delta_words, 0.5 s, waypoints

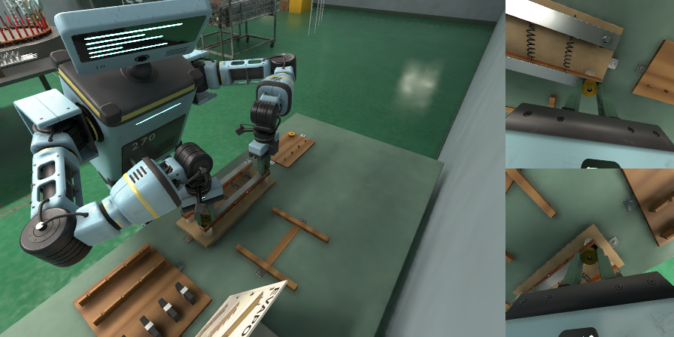R -147 598 490, 0 100 0, -90 0 -43, 27. L 27 598 709, 0 100 0, 57 0 82, 27. Base. Camera 674, -1 65 76, 100 2 0

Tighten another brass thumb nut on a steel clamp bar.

R right 2 cw 1 open 14 L right 0 tipaway 0 open 14 B500500500
